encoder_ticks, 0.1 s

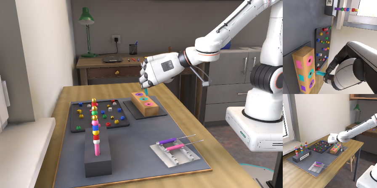R joints -24 -8 134 -101 43 31, 581 22 129, 38 -75 -55, 87 49 -7, 0, tips 21 55 176, 23 80 178, 9 62 95, -14 59 84, -31 58 76. Torso joints 329. Base. Camera 623 981 427, -2 -94 -33, -100 2 0
1780,1959,3578,901,2540,2402,0,21,55,176,23,80,178,9,62,95,-14,59,84,-31,58,76,329,0,0,2048

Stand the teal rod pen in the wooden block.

1779,1987,3593,772,2622,2499,0,22,60,175,24,73,176,9,62,95,-14,59,84,-30,58,76,329,0,0,2048
